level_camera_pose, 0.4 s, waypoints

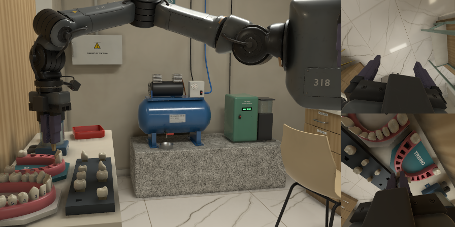R -309 222 903, 0 100 0, -94 0 34, 13. L 345 14 606, 0 100 0, -91 0 41, 94. Base. Camera 333, 0 17 99, 100 0 0
R423556476500600500406500534013 L586503401500600500409500541094 B500500500

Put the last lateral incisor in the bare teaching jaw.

R423558476500600500406500534007
